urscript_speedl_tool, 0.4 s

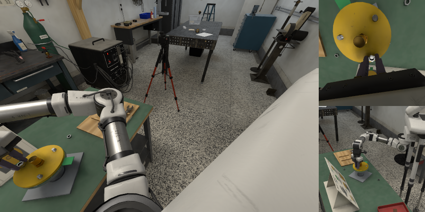R -499 438 169, 0 100 0, -8 0 -100, 19. Base. Camera 574, 0 68 73, 100 0 0

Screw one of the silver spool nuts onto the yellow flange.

speedl(in_tool([0.000, 0.000, 0.000, -0.01, 0.00, 2.20]), a=5)
rq_move(219)
set_base([0.000, 0.000, 0.000])
